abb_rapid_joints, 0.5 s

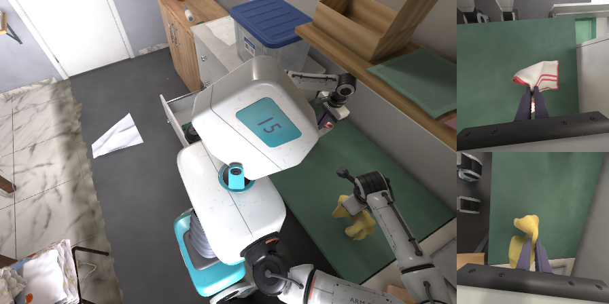R joints 116 49 -101 122 90 -82 -19, 448 -180 626, 34 1 -94, 94 4 34, 10. L joints 102 22 -93 66 92 -103 -135, 563 190 619, -1 17 -99, -4 98 17, 8. Torso joints 297. Base. Camera -81 -307 1452, 23 54 -81, 90 -44 -4
T_ROB_R: MoveAbsJ [115.9,48.8,-101.4,122.5,89.9,-81.7,-19.0], vmax, fine, tool0;
T_ROB_R: g_MoveTo 10.0;
T_ROB_L: MoveAbsJ [101.7,21.9,-92.7,65.6,92.5,-103.4,-135.0], vmax, fine, tool0;
T_ROB_L: g_MoveTo 7.8;
Set_torso [296.7];
Set_base [0.0,0.0,0.0];

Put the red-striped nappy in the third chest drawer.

T_ROB_R: MoveAbsJ [115.9,48.9,-101.4,122.4,90.0,-81.7,-19.1], vmax, fine, tool0;
T_ROB_R: g_MoveTo 5.4;
T_ROB_L: MoveAbsJ [102.0,21.8,-92.5,65.4,92.5,-103.6,-135.1], vmax, fine, tool0;
T_ROB_L: g_MoveTo 6.9;
Set_base [0.1,0.0,0.0];
